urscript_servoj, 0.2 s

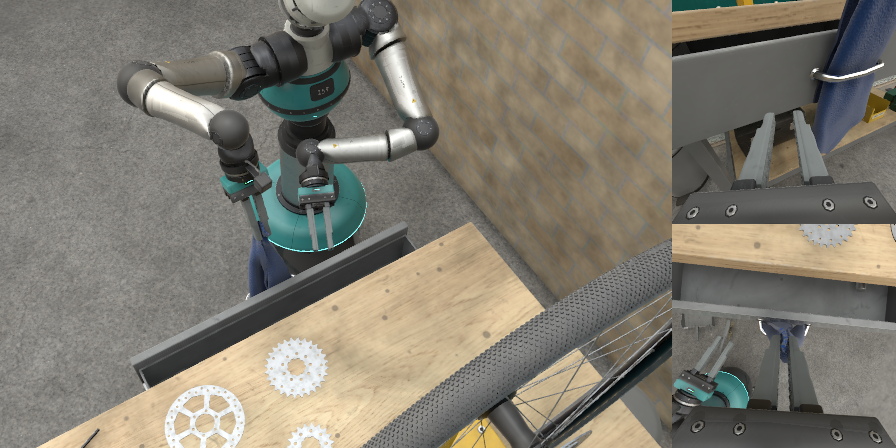R joints -18 121 37 94 -67 81 22, 429 -340 994, 38 1 -93, 1 -100 -1, 8. L joints 64 1 -100 112 -13 -90 -90, 404 -186 786, 89 -37 -25, -38 -92 1, 22. Torso joints 43. Camera 1130 -625 2140, -47 30 -83, 51 86 2
servoj([-0.3174, 2.1140, 0.6491, 1.6442, -1.1627, 1.4138, 0.3785]) # right
rq_move(229) # right
servoj([1.1195, 0.0176, -1.7422, 1.9464, -0.2299, -1.5719, -1.5741]) # left
rq_move(185) # left
set_torso([0.043])

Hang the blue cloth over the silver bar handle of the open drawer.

servoj([-0.1609, 1.9715, 0.5868, 1.8347, -1.2346, 1.4753, 0.4580]) # right
rq_move(253) # right
servoj([1.1180, 0.0027, -1.7277, 1.9316, -0.2183, -1.6128, -1.5830]) # left
